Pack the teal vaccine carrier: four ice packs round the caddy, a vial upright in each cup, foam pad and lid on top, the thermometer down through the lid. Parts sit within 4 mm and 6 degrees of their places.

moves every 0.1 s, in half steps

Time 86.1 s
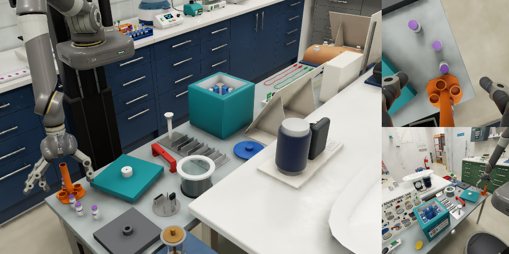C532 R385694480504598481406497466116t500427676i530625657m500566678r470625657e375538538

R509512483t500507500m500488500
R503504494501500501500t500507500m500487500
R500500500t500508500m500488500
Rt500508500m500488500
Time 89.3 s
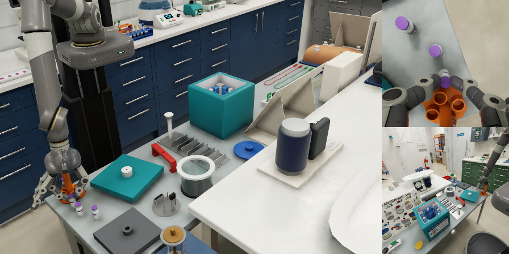C532 R386706478503598482406497466011t500481675i530613666m500516677r470613666e378548532

R500462506t500514494i500492505m500478490r500492505
R497444511500498500500t500514495i500492505r500492505
R494444523500494500500i500493504m500479491r500492505
R493458532500490500500t500513495i500492504r500492504
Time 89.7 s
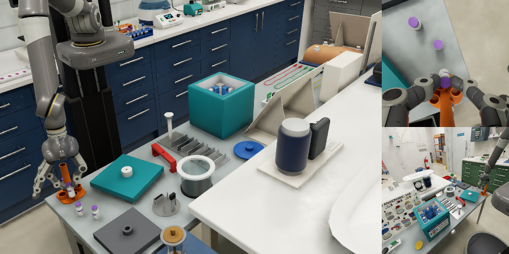C532 R385695482503598482407496463012t500481675i530604672m500516677r470604672e377539537

R491482537500490500500m500480491
R491508537500490500500i500494503m500480492r500496502
R494524531501492499500i500494503m500481492r500495502
R494530520
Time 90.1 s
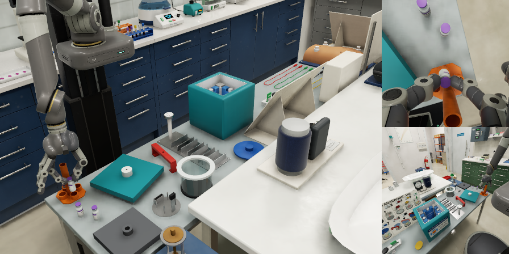C532 R384697489505598482410497457012t500481675i530597676m500516677r470597675e374537539

R496524510500498500500
hold
Rt500512495m500482492
hold
hold
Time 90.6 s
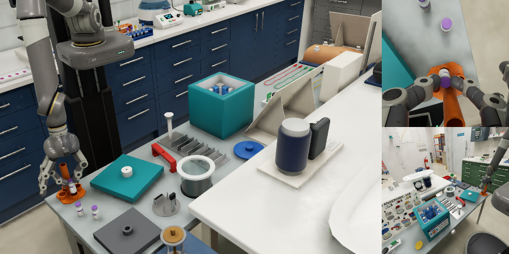C532 R383699490505598482410497456012t500481675i530595676m500516677r470595676e374539537

R499504501500500503500
R497508503499500504500
R500510503
R501510501
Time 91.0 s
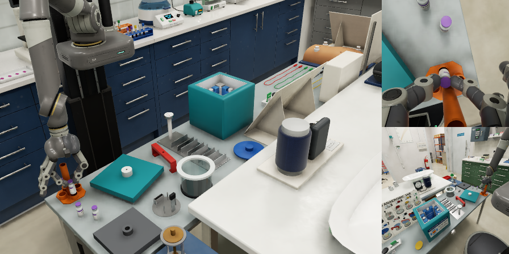C532 R383701491503598482410495456012t500481675i530595677m500516677r470595676e377540537

R500510500
R500512500
R501514501
R500516500
